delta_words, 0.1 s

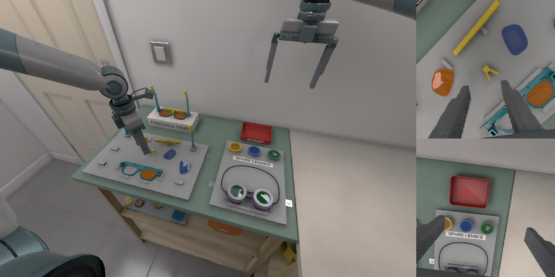R 262 253 534, 0 100 0, 96 0 -30, 128. L -245 474 453, 6 100 2, 62 -2 -79, 50. Base. Camera 520, 0 69 72, 100 0 0

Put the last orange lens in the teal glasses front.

R right 0 tipaway 0 L left 18 away 52 tipaway 1 cw 19 tipright 2 B500500500
